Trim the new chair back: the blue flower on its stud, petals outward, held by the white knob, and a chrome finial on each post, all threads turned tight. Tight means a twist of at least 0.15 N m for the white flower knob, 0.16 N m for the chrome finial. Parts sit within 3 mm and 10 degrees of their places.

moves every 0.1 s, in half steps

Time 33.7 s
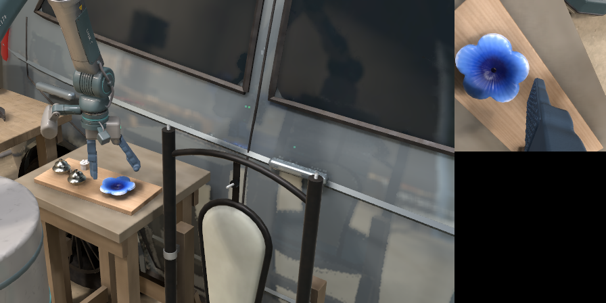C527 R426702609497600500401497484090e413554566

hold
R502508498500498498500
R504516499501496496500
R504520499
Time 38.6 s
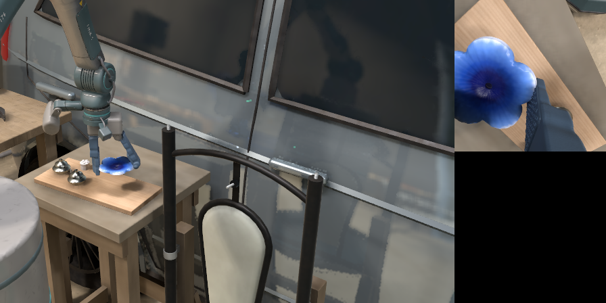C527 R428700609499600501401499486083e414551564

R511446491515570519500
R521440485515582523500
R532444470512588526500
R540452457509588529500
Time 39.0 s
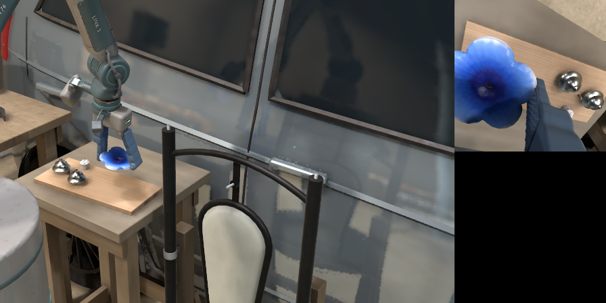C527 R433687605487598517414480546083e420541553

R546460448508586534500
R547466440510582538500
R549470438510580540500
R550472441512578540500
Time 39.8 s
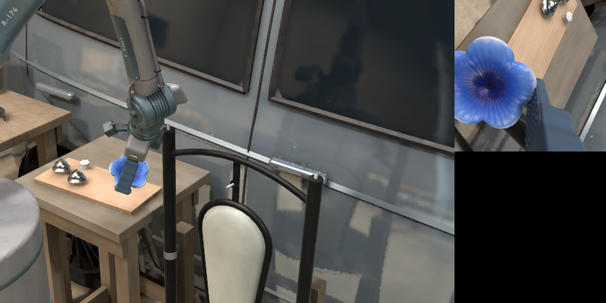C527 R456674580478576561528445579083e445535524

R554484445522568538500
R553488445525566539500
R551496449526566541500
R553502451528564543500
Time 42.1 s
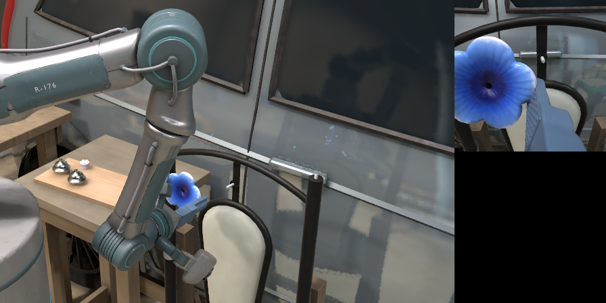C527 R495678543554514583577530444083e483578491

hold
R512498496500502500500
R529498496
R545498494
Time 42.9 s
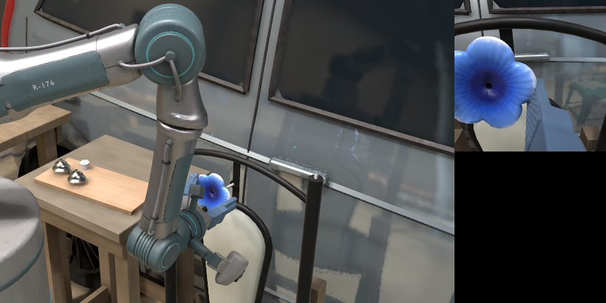C527 R512679543555514583577530444083e482575490

R527502521
R515500520
R510500514
R503498507
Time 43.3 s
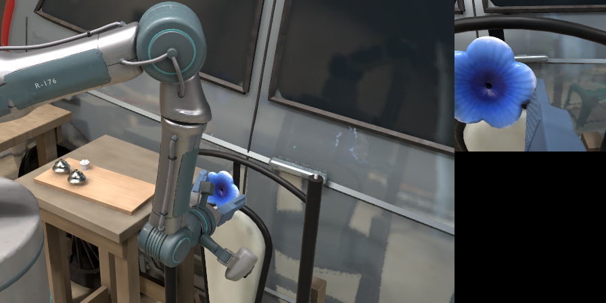C527 R516679547555514582577530444083e482576494

R499498502
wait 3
R498496499
R500496500
R501498503
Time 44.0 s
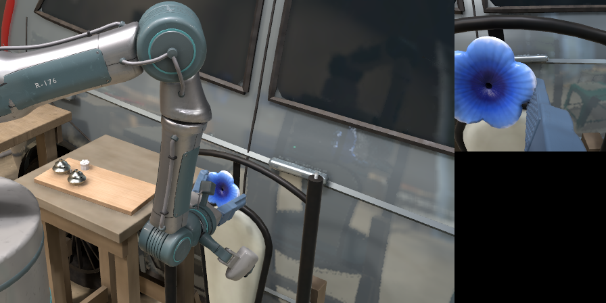C527 R516679548555514582577530444083e482576495

R502498504
R502498504
hold
hold
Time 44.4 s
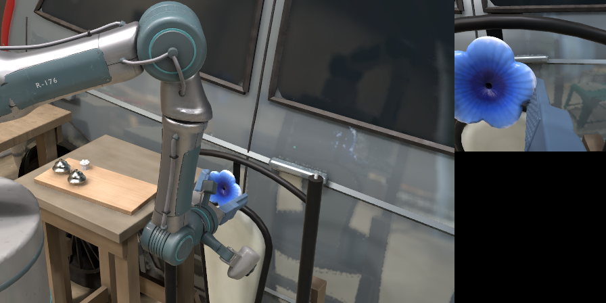C527 R517680549555514582577530444083e482576495

hold
hold
R502498504
R505500511
R507500514
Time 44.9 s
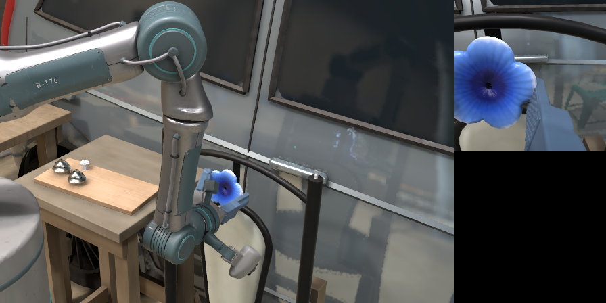C527 R517680550555514582577530444083e481576497

R507500514
R507500512
R504500508
R503498507
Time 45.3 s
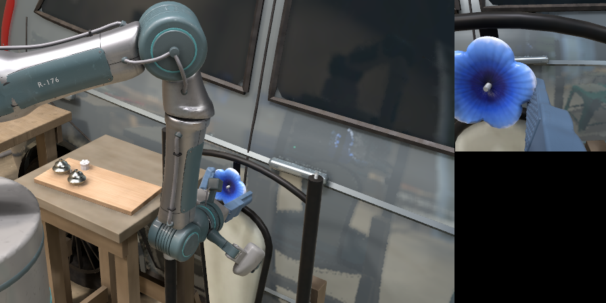C527 R519680553555514582577531444083e481577499

R501498506
R502498504
hold
hold
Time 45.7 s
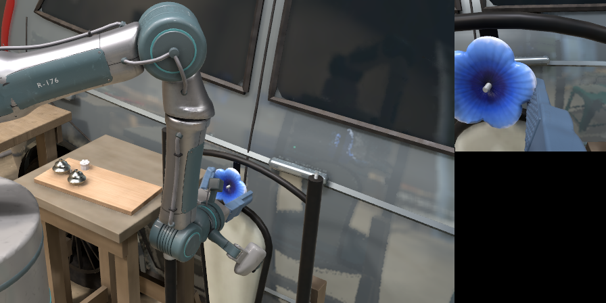C527 R520680553554514583577531444083e481577499

R500498500497502501510
R498498499
R497498493500502500500
R496496488
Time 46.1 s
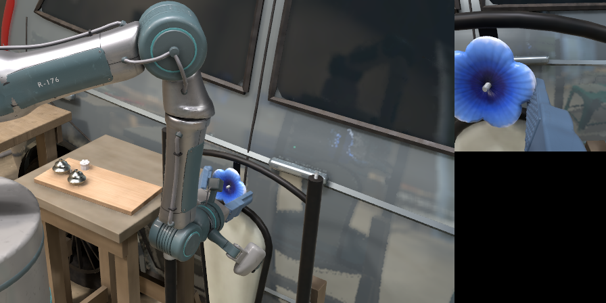C527 R519681553555514582577531444090e481577499

R490494479
R484492474498500499500
R468488461489496498500
R449480450478490497500
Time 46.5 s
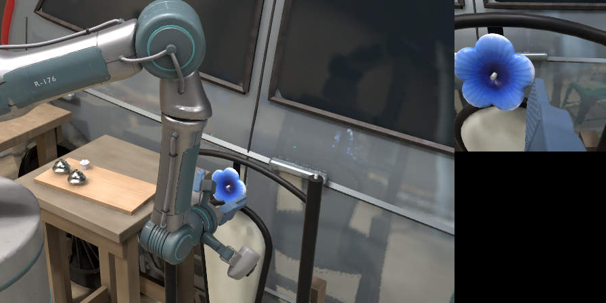C527 R516679547554517582577528443090e481574494

R422462454465478497500
R401448474455464494495
R398438515458452494500
R407432552464446495490
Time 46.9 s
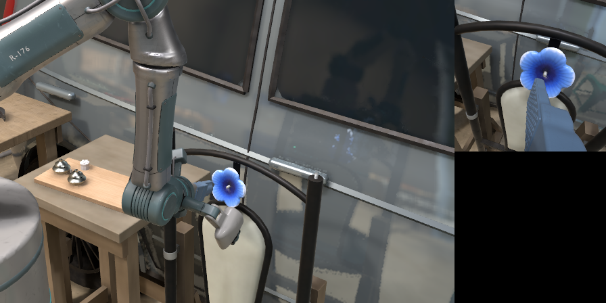C527 R497670543536539585590510458087e470550488

R419432576468446495500
R428434586471450493495
R432436590472452489500
R435438593473452487495
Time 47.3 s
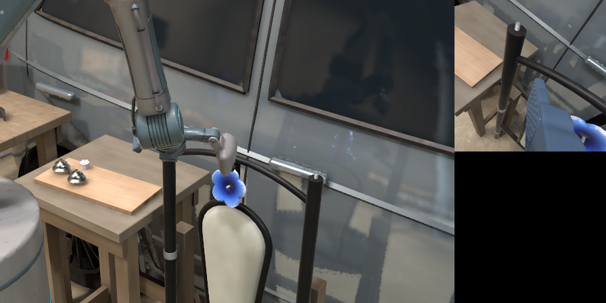C527 R480654563504560580600497497072e448529500

R437442593475452484500
R435450596476452481494
R435466599477450477500
R434482602479446475495
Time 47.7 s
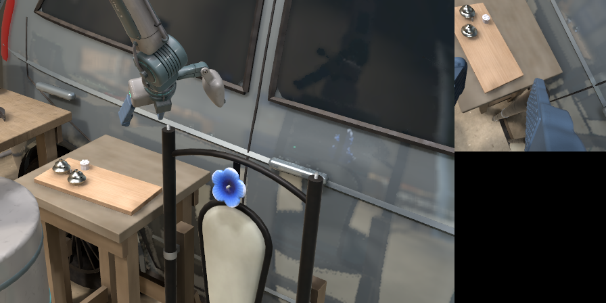C527 R468646583489573568594486530064e430520511

R432504600481442476500
R431524596480440477495
R431544589481442477500
R430556582483442476495
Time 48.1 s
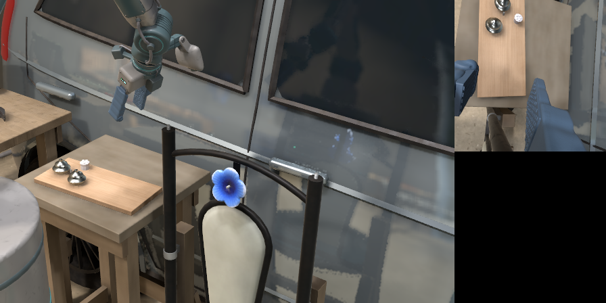C527 R452653607477586545564479574051e425525527

R429566576483444478500
R431572571482446478495
R434576567486448478500
R431578564487448479495
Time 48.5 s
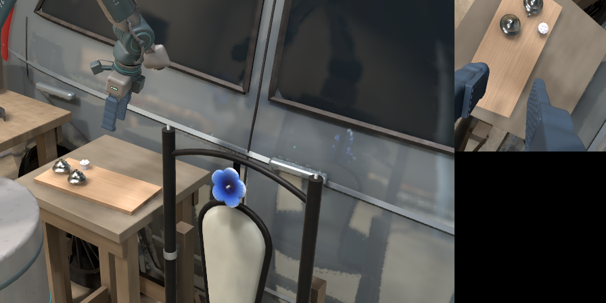C527 R437669623478595523525482595041e421537548

R429578561488450479500
R429578560489452480500
R426576558489452480500
R427574556489452479500
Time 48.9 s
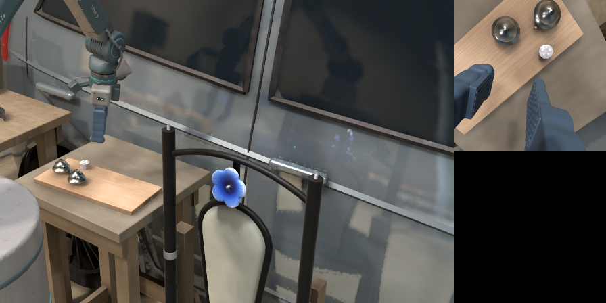C527 R421687637488599506486492599040e411554566

R434564547491460482500
R446552536495468483500
R461536523497476487500
R474524517499484491500
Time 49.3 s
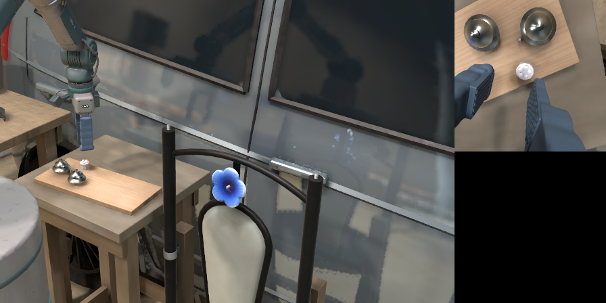C527 R411697644498600499464500593040e401567576

R486510508
hold
R501496498502500501500
hold
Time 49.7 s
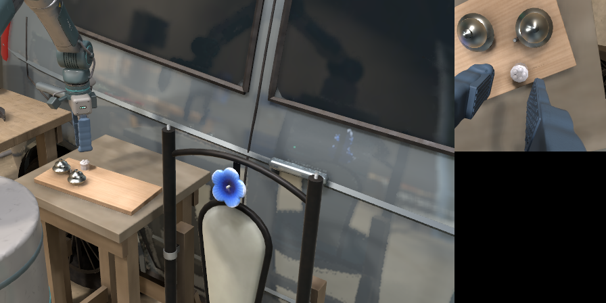C527 R409699645500600500461500592040e399569577

R501500498
R499512497
R498526499500502500500
R500540500500504500500
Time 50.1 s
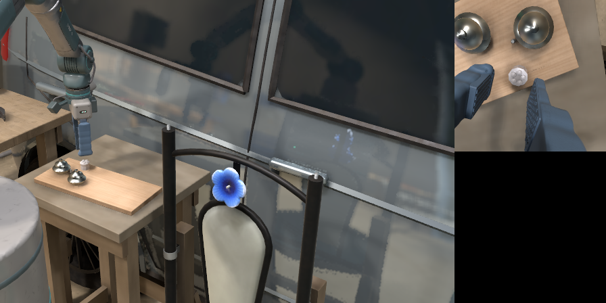C527 R409702645500600499462500593040e399571578

R500550500500504500500
R501546498
R500534496
R501518492
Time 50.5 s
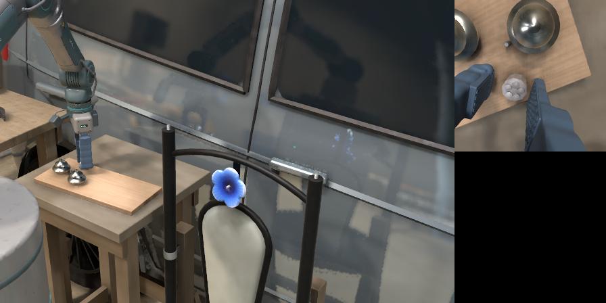C527 R409712645500600499464501593040e400579580

R501506492502500501461
R503500493
hold
hold
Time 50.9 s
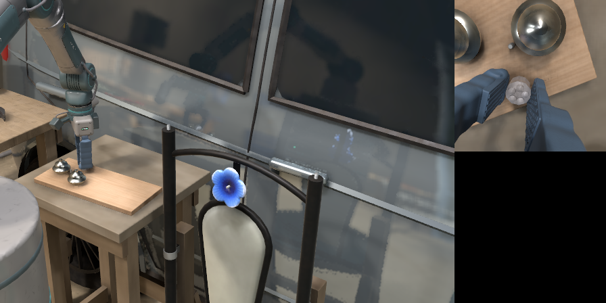C527 R410713644499600500464500593024e400579580

hold
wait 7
R501488498
R501474496
R501454496
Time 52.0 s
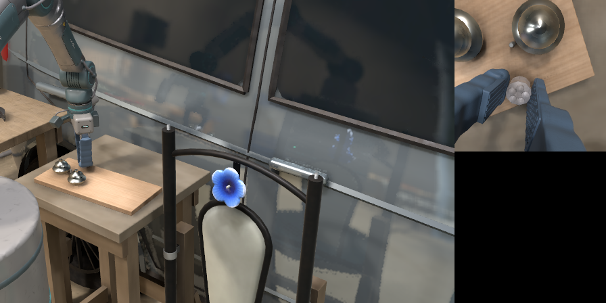C527 R410712644499600500464500593024e400577579

R503436493502500505500
R509412478512496518500
R520398458520494527500
R534404436522496527500
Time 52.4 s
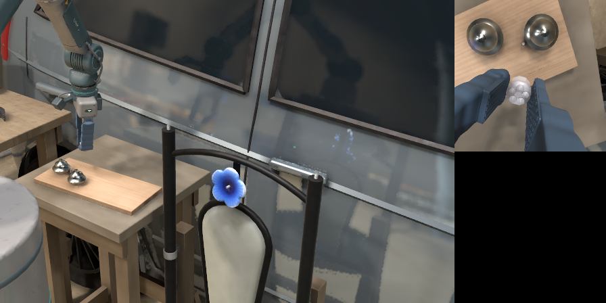C527 R412694640489599509462488592024e405559571

R544424420521496526500
R550450407518496524500
R552468399516498523500
R552482394518498524500
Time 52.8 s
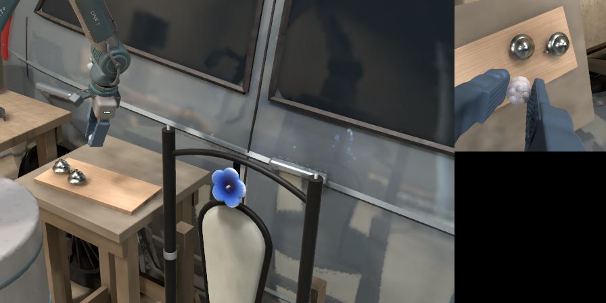C527 R423682621471593523464468588024e418544556

R553488392522498520500
R554490394527498515500
R558492398535498510500
R564496405538500504500
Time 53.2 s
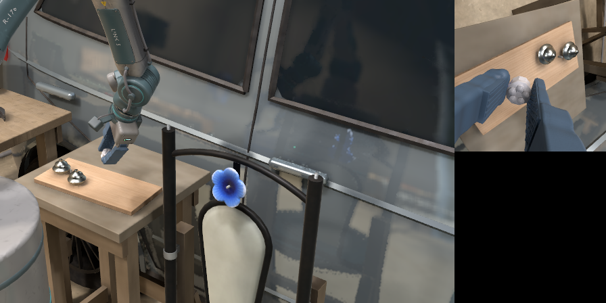C527 R434680600461584538468449580024e436540541

R571498409541502495500
R576500412545504484500
R579500412547508477500
R580498415544512469500
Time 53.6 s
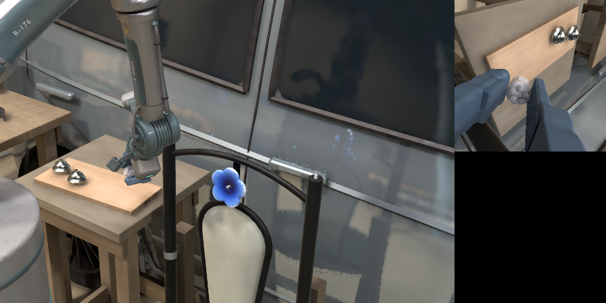C527 R453680578470567568465426557024e455545523

R581496419543518461500
R580494423538522456500
R579492430532526453500
R577488437527528450500
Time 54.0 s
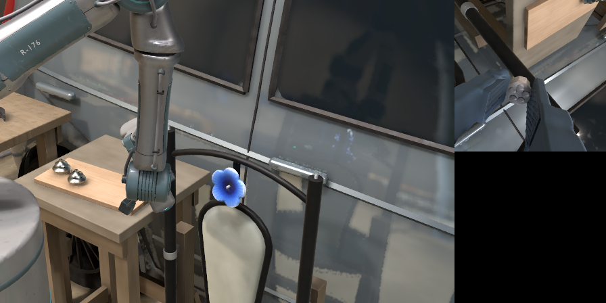C527 R471679561501549587449425542024e469553504

R578484445523530447500
R578480450518532443500
R576476454514532445500
R565476460509528450500
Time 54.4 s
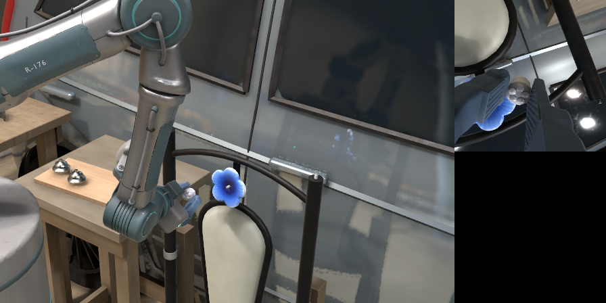C527 R486676550533531589433441545024e477564493

R551480464505524460500
R534484474503518470500
R522488482502512480500
R510492492502506488500
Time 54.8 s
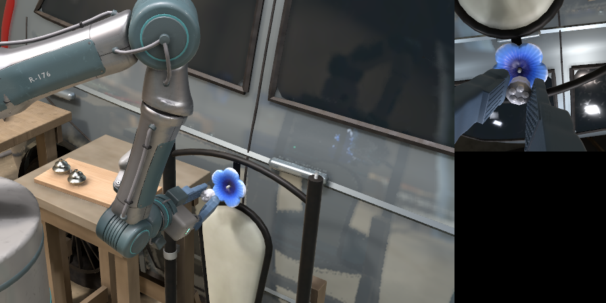C527 R497673543554516583427460556024e480570491

hold
R498498500500500500500
hold
R498498500
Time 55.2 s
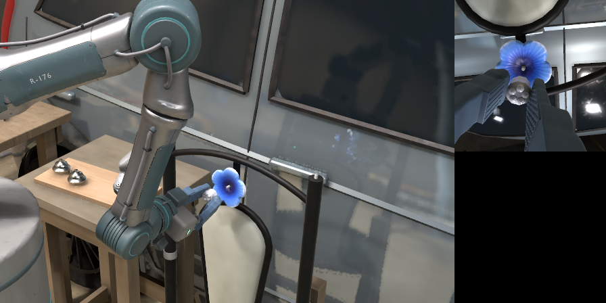C527 R498672543555515582427461556024e480571491

R503500508
R510504521
R517506532
R521508536
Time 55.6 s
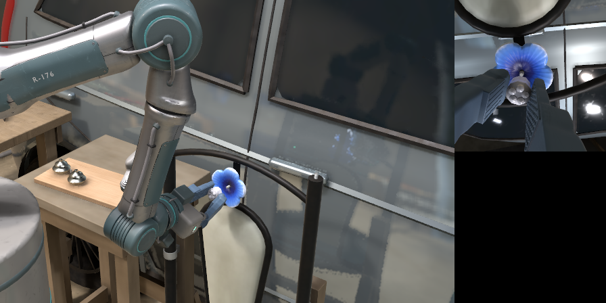C527 R500673547555514582427461556024e480571496

R521506530
R516502524
R510500517
R507500511
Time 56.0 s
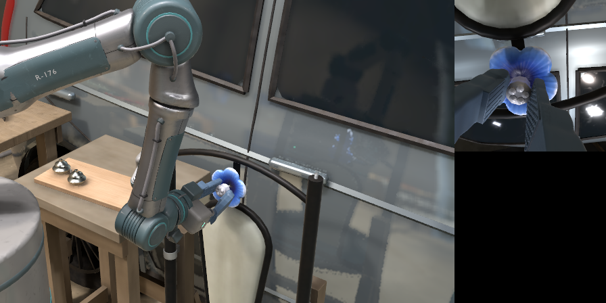C527 R505675553555515582427461556024e479572502

R502498504
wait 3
R498498500
hold
hold
R496498500
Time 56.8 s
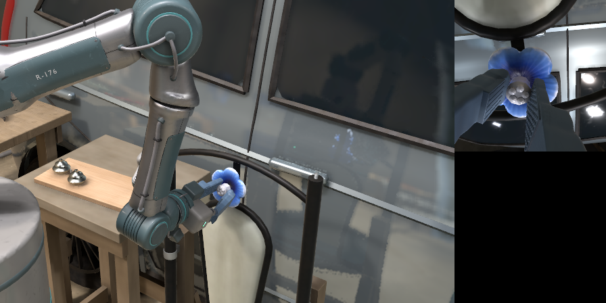C527 R505675554555515582427461556024e479572503

hold
hold
hold
R500496498
hold
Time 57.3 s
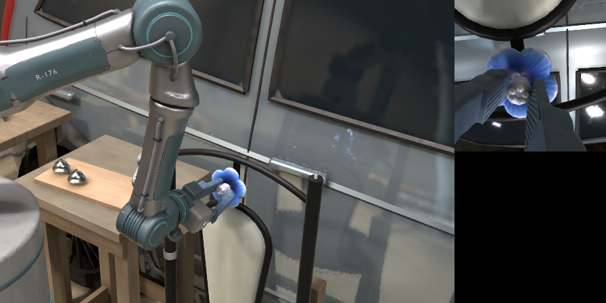C527 R505675554555515582427461556024e479572503

R502496500
R502496504
R501498506
R502498504
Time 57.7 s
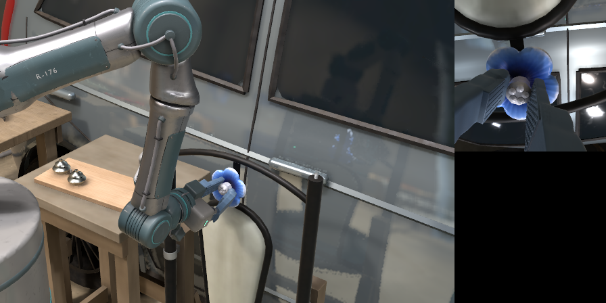C527 R506675555555515582427461556024e479572504

hold
hold
hold
R498498500
R500498500503502506500
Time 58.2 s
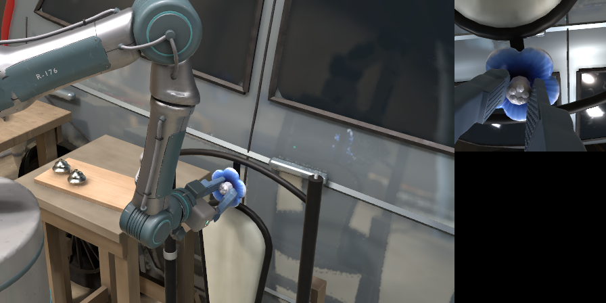C527 R506675555555514582427461556024e479572504

R502494500526508541500
R506490499551514577500
R509490498562518594500
R510492497564520597500
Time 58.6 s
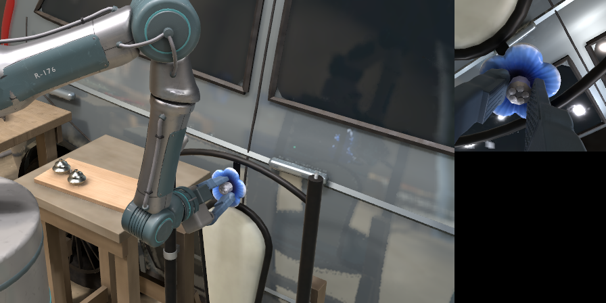C527 R507674555555514583453424544024e478571503

R510494496565520597500
R511498494565520598500
R511500494563520599500
R509502495562520598500
